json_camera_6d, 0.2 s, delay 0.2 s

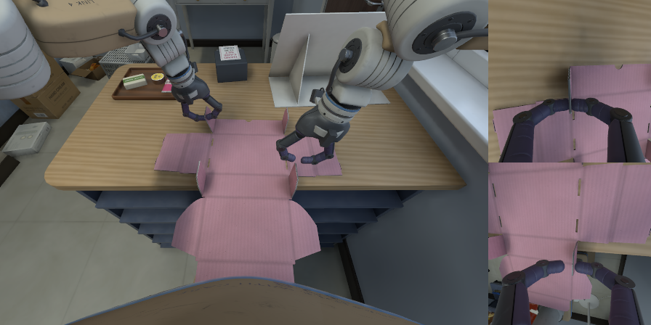R 120 -2 444, -20 56 80, 98 15 15, 14, tips 0 -15 130, 0 15 131. L -111 -129 585, 21 45 87, 98 -10 -18, 0, tips 0 9 129, 0 -6 130. Base. Head 0 54. Camera 1311, 0 -58 -82
{"right": {"position": [0.120, -0.002, 0.444], "rotation": [0.035, -0.817, 0.575, 0.978, 0.145, 0.147], "gripper": 0.014, "thumb": [0.000, -0.015, 0.130], "index": [0.000, 0.015, 0.131]}, "left": {"position": [-0.111, -0.129, 0.585], "rotation": [-0.002, -0.890, 0.457, 0.978, -0.097, -0.183], "gripper": 0.000, "thumb": [0.000, 0.009, 0.129], "index": [0.000, -0.006, 0.130]}, "base": [0.000, 0.000, 0.000], "head": [-0.001, 0.951]}

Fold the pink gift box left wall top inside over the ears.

{"right": {"position": [0.120, 0.005, 0.454], "rotation": [0.034, -0.815, 0.578, 0.978, 0.145, 0.148], "gripper": 0.025, "thumb": [0.000, -0.021, 0.130], "index": [0.000, 0.021, 0.131]}, "left": {"position": [-0.108, -0.130, 0.584], "rotation": [0.006, -0.889, 0.458, 0.978, -0.090, -0.188], "gripper": 0.000, "thumb": [0.000, 0.006, 0.128], "index": [0.000, 0.000, 0.126]}, "base": [0.000, 0.000, 0.000], "head": [-0.001, 0.951]}
